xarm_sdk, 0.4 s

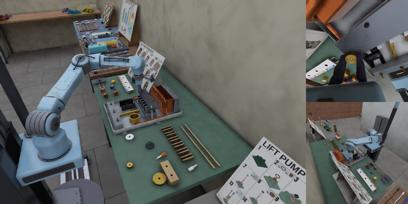R 612 229 103, 0 -1 -100, -39 -92 0, 25. Base. Camera 284 -844 772, 30 77 -57, 92 -38 -3
arm.set_servo_cartesian([611.5, 229.2, 102.5, 179.8, -0.4, -23.0])
arm.set_gripper_position(296)
base.move(0.0, 0.0, 0.0)

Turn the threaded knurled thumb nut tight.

arm.set_servo_cartesian([609.5, 230.1, 100.5, 179.8, -0.4, -29.5])
arm.set_gripper_position(0)
